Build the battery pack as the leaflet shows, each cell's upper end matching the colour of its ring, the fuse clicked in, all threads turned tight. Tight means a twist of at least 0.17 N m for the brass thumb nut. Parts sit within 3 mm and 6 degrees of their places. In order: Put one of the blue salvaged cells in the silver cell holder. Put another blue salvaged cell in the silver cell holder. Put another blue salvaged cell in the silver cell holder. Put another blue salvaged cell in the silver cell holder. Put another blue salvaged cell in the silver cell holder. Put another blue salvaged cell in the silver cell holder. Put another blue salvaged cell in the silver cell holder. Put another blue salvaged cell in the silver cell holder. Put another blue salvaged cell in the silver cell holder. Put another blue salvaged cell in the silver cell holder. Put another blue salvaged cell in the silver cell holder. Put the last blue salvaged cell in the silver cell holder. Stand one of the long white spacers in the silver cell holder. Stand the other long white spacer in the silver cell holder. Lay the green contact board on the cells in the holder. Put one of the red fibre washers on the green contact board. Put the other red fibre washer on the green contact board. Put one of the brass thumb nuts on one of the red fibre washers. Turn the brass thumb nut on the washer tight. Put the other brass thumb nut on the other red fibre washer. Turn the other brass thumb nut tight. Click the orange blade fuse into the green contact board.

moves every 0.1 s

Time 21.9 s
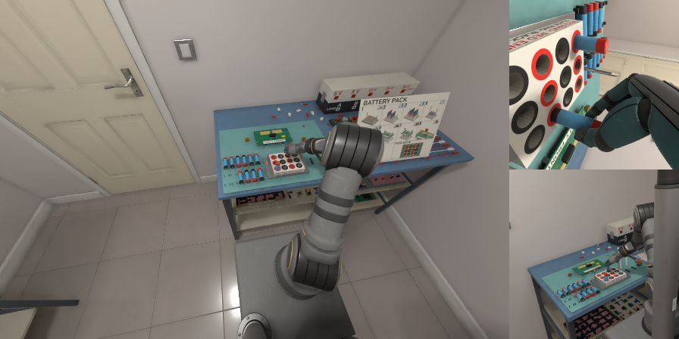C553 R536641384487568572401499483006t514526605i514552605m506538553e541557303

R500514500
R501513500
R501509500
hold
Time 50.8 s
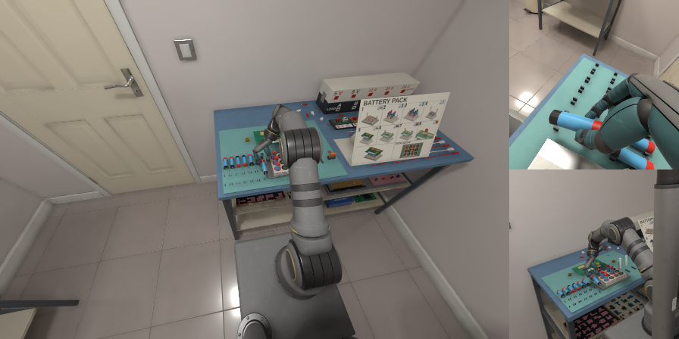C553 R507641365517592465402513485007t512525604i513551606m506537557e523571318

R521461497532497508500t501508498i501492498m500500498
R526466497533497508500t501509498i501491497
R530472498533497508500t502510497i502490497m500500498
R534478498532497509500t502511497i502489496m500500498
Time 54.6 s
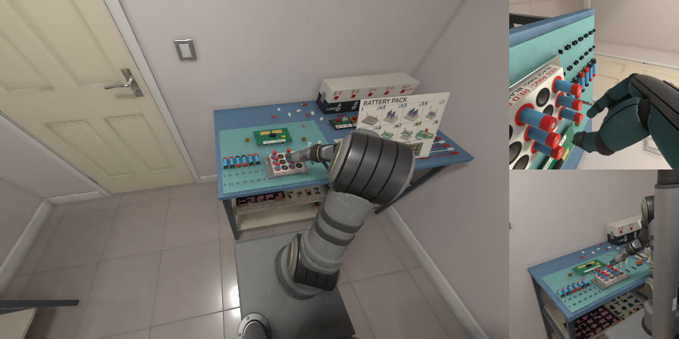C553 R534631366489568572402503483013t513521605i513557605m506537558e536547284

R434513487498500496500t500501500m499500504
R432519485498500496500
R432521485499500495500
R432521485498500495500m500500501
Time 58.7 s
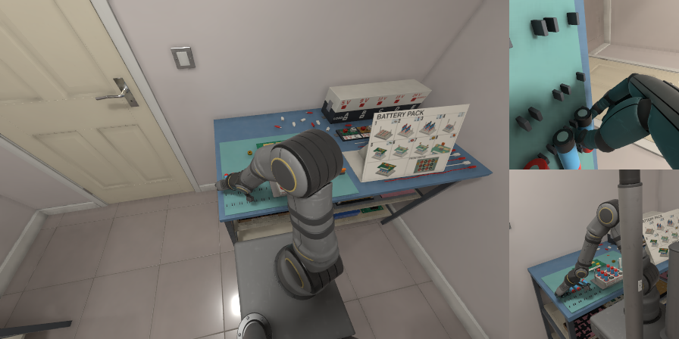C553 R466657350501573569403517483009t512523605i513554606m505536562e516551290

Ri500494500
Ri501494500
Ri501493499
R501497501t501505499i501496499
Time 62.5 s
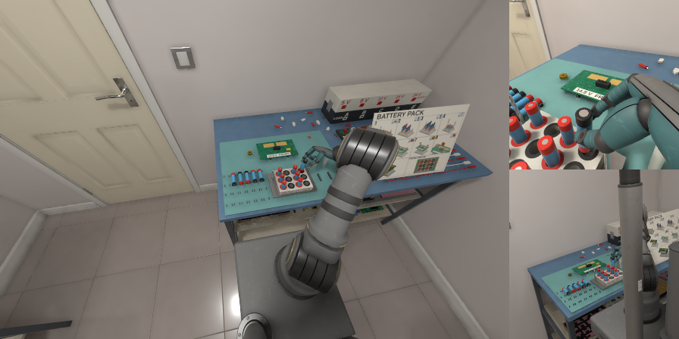C553 R550637363430567475466500594007t512524605i513550606m505537556e551562305

R499501500501500496500
R497503500503500493500
R497506501503499494500
R499509501502499496500
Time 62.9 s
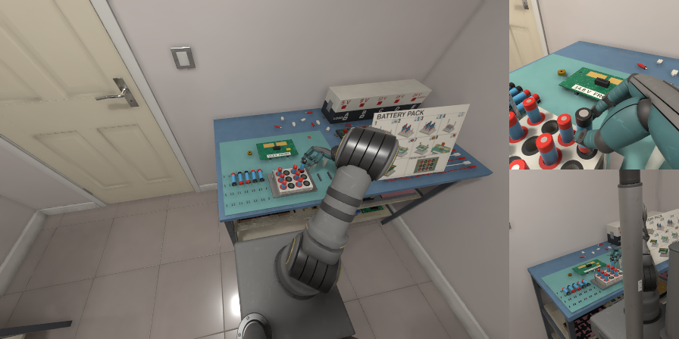C553 R549638363434572476465499594007t512524605i513550606m505537556e549560304

R499510501502498493500
R498509500504497489500
R498507499506496485500
R498507499507496483500
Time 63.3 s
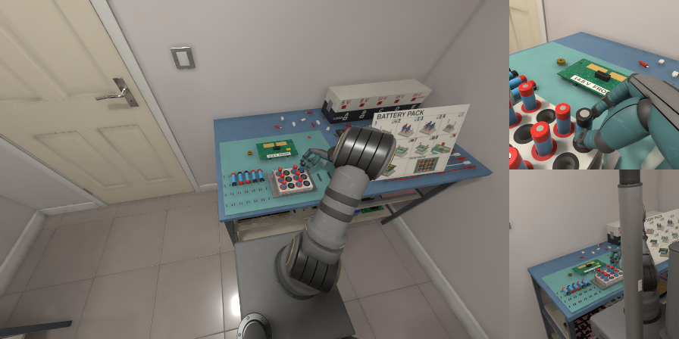C553 R549642363444580478462499593007t513524605i513550606m505537556e547559303

R498507500507496483500
R498507500506496486500
R499505500503497491500
hold
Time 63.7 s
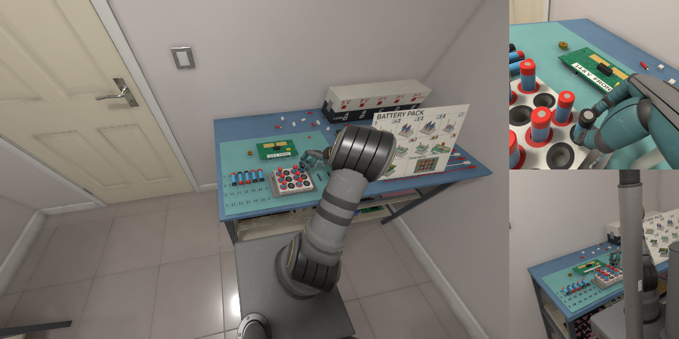C553 R549645363461590482457500591007t513524605i513550606m505537556e544556300

hold
hold
R500501500500500501500t500503499i501497499
Rt500500501i500499500
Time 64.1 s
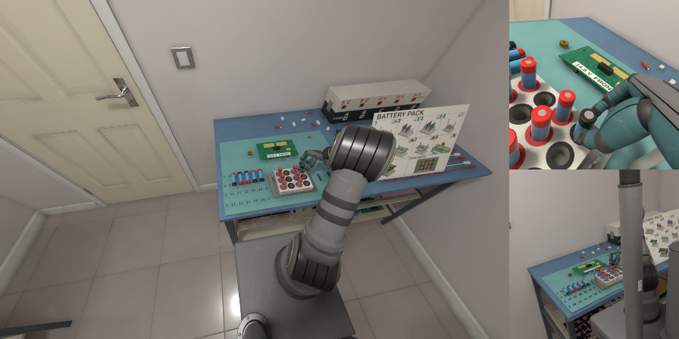C553 R549645363462591482457500590007t513524605i513550606m505537556e543556300

Rt500499500i500501500
R500498501500500499500t500498500i499502500
R500486500501499499500t500498499
R498473500502498498500t500497500i499503500
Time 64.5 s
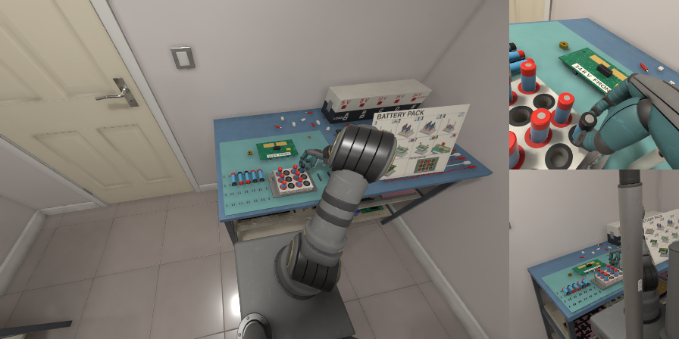C553 R549643363462591482457499590010t512521605i513552606m505537556e543555299

R488460498507492495500t500497500i500505500m500500501
R476456496512485491500t500499500m500499503
R462462493517480489500t500501500m500500504
R452473491518478488500t500502500m500500504
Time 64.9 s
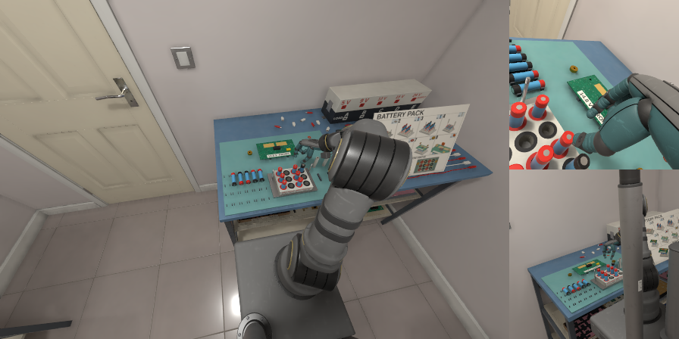C553 R539628361476597492440491579014t512520605i513557606m505536559e537549288

R446489491519477487500m500501503
R445501491519477487500m500500502
R447510491518477487500m500500502
R448513491518477487500
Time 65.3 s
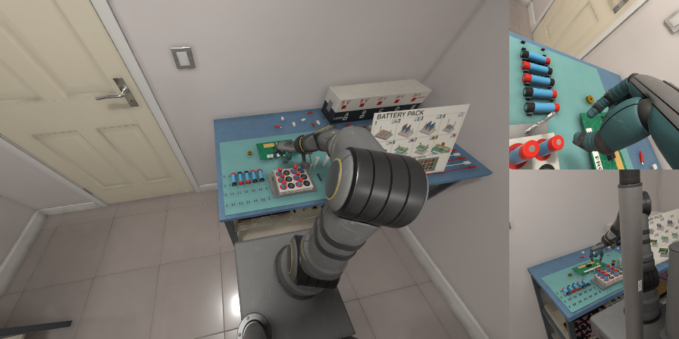C553 R520629358493599511417488555013t513521605i513557606m505536562e532545276

R449515491519478487500
R450516490519478488500
R450516490519478488500
R450517491519477487500
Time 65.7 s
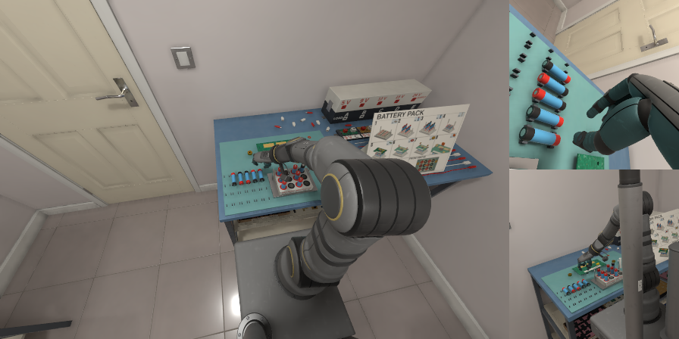C553 R501635355502594535404493526013t513521605i513557606m505536562e530545273

R449517491519477487500
R448518490519477487500
R447521490519477487500
R450526491518478488500
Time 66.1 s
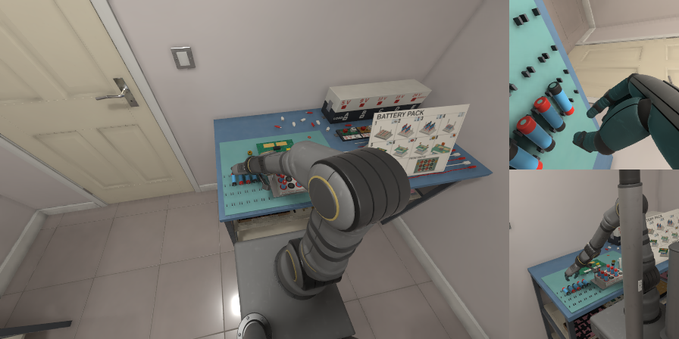C553 R481642353504581558400507496013t513521605i513557606m505537562e527545276

R464531493515482490500
R480532496511487493500
R493523499506493496500
R499510501503497498500
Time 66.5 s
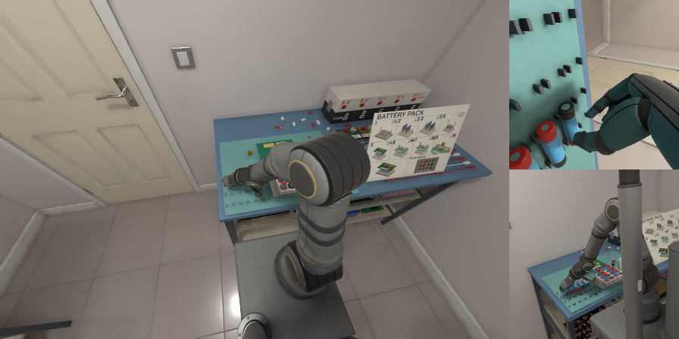C553 R473652351501574568403517483013t513521605i513557606m505537562e522548286

hold
hold
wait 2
R500505501
R500511501499499500500
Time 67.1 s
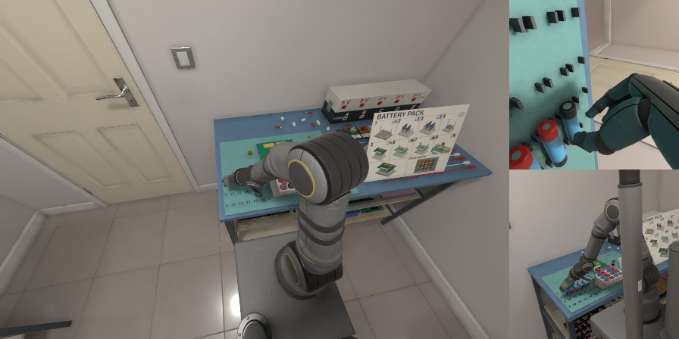C553 R473652351501573568403518483013t513521605i513557606m505537562e522548287

R500514501
R501513500t500504500i500495500
R501508500t500506500i500492500
R501503500501500500500i500492500
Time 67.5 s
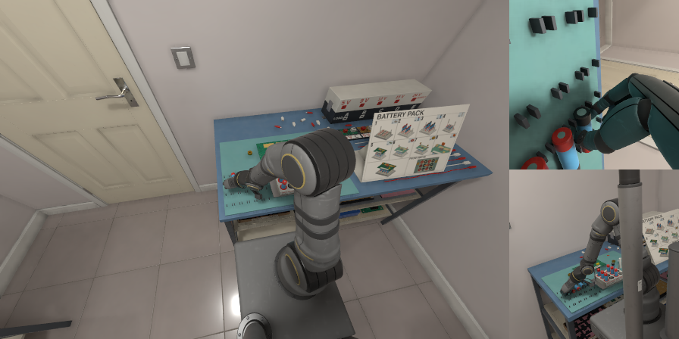C553 R473657351500574568403518482009t512523605i513554606m505537562e520550290

Rt500501499i501491499
Rt501503499i501494499
Rt501508498i501492497m500500499
Rt502513497i502490496m500500497
